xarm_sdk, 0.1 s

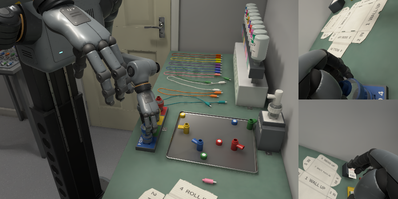R 515 -254 507, 0 0 -100, 100 0 0, 96, tips 17 -13 122, 29 106 123, 6 107 125, -18 107 121. L 334 91 96, 1 0 -100, -87 49 0, 40, tips 16 -18 123, 26 -75 125, 6 -74 124, -14 -43 56. Base. Camera 851 -529 729, -53 66 -53, 79 61 -4
right.set_servo_cartesian([515.0, -253.9, 506.5, -180.0, -0.1, 89.9])
right.set_gripper_position(850)
right.move_thumb(16.8, -12.7, 121.9)
right.move_index(29.1, 105.9, 123.5)
right.move_middle(5.6, 107.0, 124.6)
right.move_ring(-18.0, 106.8, 121.1)
left.set_servo_cartesian([334.4, 91.0, 96.5, -179.8, 0.4, -119.2])
left.set_gripper_position(354)
left.move_thumb(16.4, -17.8, 123.4)
left.move_index(26.0, -74.6, 124.8)
left.move_middle(5.6, -74.0, 124.4)
left.move_ring(-13.5, -42.5, 56.3)
base.move(0.0, 0.0, 0.0)

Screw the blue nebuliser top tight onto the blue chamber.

right.set_servo_cartesian([516.0, -253.4, 506.6, -180.0, 0.0, 89.9])
left.set_servo_cartesian([332.2, 89.8, 95.1, -179.9, 0.3, -119.5])
left.set_gripper_position(226)
left.move_thumb(18.5, -41.4, 118.1)
left.move_index(25.1, -61.8, 121.7)
left.move_middle(5.6, -61.7, 120.6)
left.move_ring(-13.4, -42.2, 56.6)
base.move(0.0, 0.1, 0.0)
